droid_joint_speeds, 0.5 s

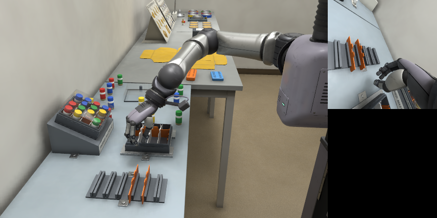R joints 89 37 83 110 -124 -55 52, 505 33 82, 5 3 -100, 84 54 5, 9, tips 13 29 104, 20 50 105, 6 50 105, -8 34 55. Torso joints 724. Base. Camera 367 752 533, 9 -90 -43, -100 -9 0

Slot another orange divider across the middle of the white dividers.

[-0.11, -0.61, 0.05, -0.27, -0.35, -0.70, 0.90, 0.89, 0.000, 0.000, 0.000, 0.000, 0.000, 0.000, 0.000, 0.000, 0.000, 0.000, 0.000, 0.000, 0.000, 0.000, 0.000, 0.000]
